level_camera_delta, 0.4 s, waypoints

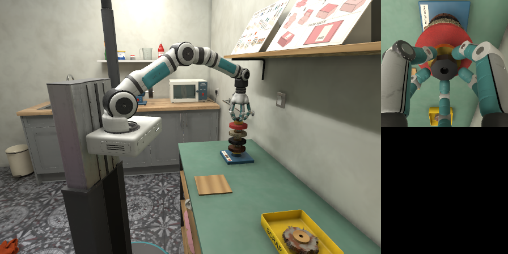R 291 324 1214, 0 100 0, 70 0 -71, 47, tips 0 -31 147, 30 -10 147, 19 25 147, -18 26 147, -30 -10 147. Base. Camera 1413, 0 30 95, 100 0 0

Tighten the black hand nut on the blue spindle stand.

R500500500500402500501t500500500i500501500m499501500r500499500l500500500
